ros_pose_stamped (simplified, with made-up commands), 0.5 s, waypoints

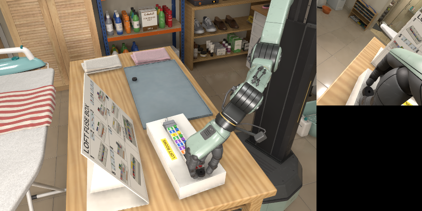R 789 255 85, 4 -1 -100, 95 -31 4, 14, tips 19 32 149, 20 80 150, 8 51 87, -13 48 79. Base. Camera 1196 627 735, -46 -66 -59, -80 60 -5
pose: {position: {x: 0.7892, y: 0.2549, z: 0.0845}, orientation: {x: 0.808, y: 0.588, z: 0.010, w: 0.017}}
gripper: {position: 0.0138}
thumb: {thumb_x: 0.0193, thumb_y: 0.0324, thumb_z: 0.1488}
index: {index_x: 0.0203, index_y: 0.0798, index_z: 0.1501}
middle: {middle_x: 0.0079, middle_y: 0.0508, middle_z: 0.0872}
ring: {ring_x: -0.0133, ring_y: 0.0484, ring_z: 0.0789}
base: {forward: 0.0000, left: 0.0000, turn_left: 0.000}

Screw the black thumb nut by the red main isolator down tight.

pose: {position: {x: 0.7769, y: 0.2650, z: 0.0833}, orientation: {x: 0.805, y: 0.593, z: 0.012, w: 0.016}}
gripper: {position: 0.0141}
thumb: {thumb_x: 0.0195, thumb_y: 0.0323, thumb_z: 0.1488}
index: {index_x: 0.0201, index_y: 0.0796, index_z: 0.1501}
middle: {middle_x: 0.0079, middle_y: 0.0518, middle_z: 0.0892}
ring: {ring_x: -0.0133, ring_y: 0.0485, ring_z: 0.0790}
base: {forward: 0.0000, left: 0.0001, turn_left: 0.000}
